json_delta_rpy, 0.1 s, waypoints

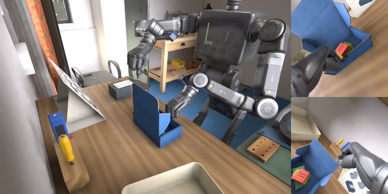R 553 -21 282, 24 11 -96, 89 38 26, 0, tips 15 43 124, 17 52 125, 6 44 73, -10 40 65, -22 39 58. L 431 71 56, 9 -1 -100, -99 13 -9, 0, tips 16 -45 123, 16 -55 125, 6 -45 63, -10 -43 56, -22 -42 50. Base. Camera 897 515 553, -50 -70 -51, -82 58 0

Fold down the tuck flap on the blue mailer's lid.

{"right": {"position": {"x": 17.4, "y": 10.6, "z": 1.2}, "rotation": {"roll": -0.3, "pitch": 0.0, "yaw": -5.0}, "thumb": {"thumb_x": 0.2, "thumb_y": 3.2, "thumb_z": -2.1}, "index": {"index_x": -0.2, "index_y": -3.1, "index_z": -1.0}, "middle": {"middle_x": 0.2, "middle_y": 0.0, "middle_z": -4.2}, "ring": {"ring_x": 0.0, "ring_y": 0.0, "ring_z": -4.2}, "little": {"little_x": 1.0, "little_y": 1.0, "little_z": -3.0}}, "left": {"position": {"x": -1.3, "y": 0.4, "z": -8.3}, "rotation": {"roll": 0.2, "pitch": 0.6, "yaw": -0.2}, "thumb": {"thumb_x": 6.0, "thumb_y": -38.8, "thumb_z": -25.5}, "index": {"index_x": 9.1, "index_y": 42.1, "index_z": -29.0}, "middle": {"middle_x": -0.1, "middle_y": 0.4, "middle_z": 0.6}, "ring": {"ring_x": 0.7, "ring_y": 0.6, "ring_z": -0.2}, "little": {"little_x": 0.4, "little_y": 0.0, "little_z": -0.1}}}
